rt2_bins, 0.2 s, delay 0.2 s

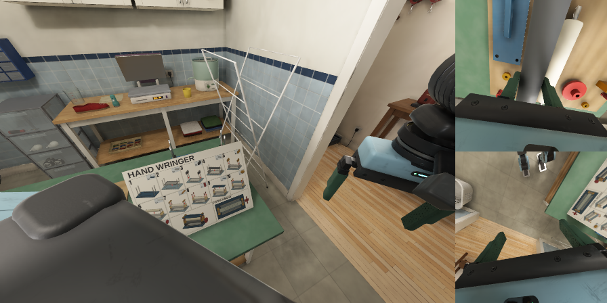R 346 -115 1193, 0 0 -100, 0 100 0, 110. L -26 851 943, -1 0 -100, -65 -76 0, 44. Base. Head 27 40. Camera 106 39 1440, 68 35 -64, 45 -89 0

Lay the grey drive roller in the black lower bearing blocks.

0 128 128 128 128 128 128 0 128 128 128 128 128 128 182 135 123 128 128 128
